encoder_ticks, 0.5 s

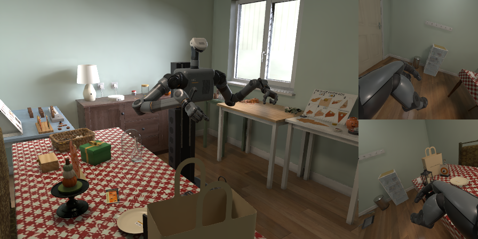R joints -6 58 -1 132 26 -55 105, 573 -300 312, 56 57 -60, 72 -70 0, 15, tips 17 24 123, 25 68 125, 6 44 75, -13 40 67. L joints -15 40 27 137 63 -66 57, 487 341 314, 33 -69 -64, -90 -43 0, 30, tips 17 -15 123, 26 -78 125, 6 -44 75, -13 -40 67. Torso joints 667. Base. Camera 1711 -1222 715, -81 53 -27, 55 84 1
1984,2705,2034,3548,2340,1426,3243,15,17,24,123,25,68,125,6,44,75,-13,40,67,1872,2500,2353,3609,2760,1292,2694,30,17,-15,123,26,-78,125,6,-44,75,-13,-40,67,667,0,0,2048

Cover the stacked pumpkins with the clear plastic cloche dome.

1985,2705,2035,3545,2344,1429,3241,16,17,24,123,26,68,125,6,44,75,-13,40,67,1876,2502,2348,3607,2756,1292,2697,30,17,-15,123,26,-78,125,6,-44,75,-13,-40,67,667,-64,-5,2157
